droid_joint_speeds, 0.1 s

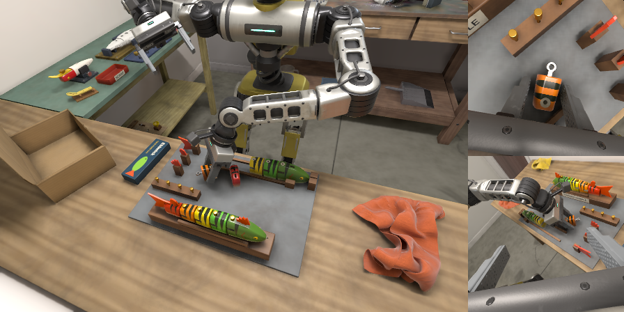R joints 67 101 -42 139 -50 46 -5, 331 -195 284, 47 71 -52, 73 -64 -22, 110. L joints 83 16 -93 88 -105 63 21, 494 -52 34, 24 -33 -91, -81 -59 0, 44. Torso joints 395. Base. Camera 899 217 595, -63 -29 -72, -34 94 -7

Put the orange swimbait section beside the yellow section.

[0.00, 0.00, 0.00, 0.00, 0.00, 0.00, 0.00, 0.00, 0.00, 0.00, 0.00, 0.00, 0.00, 0.00, 0.00, 0.60, 0.000, 0.000, 0.000, 0.00]
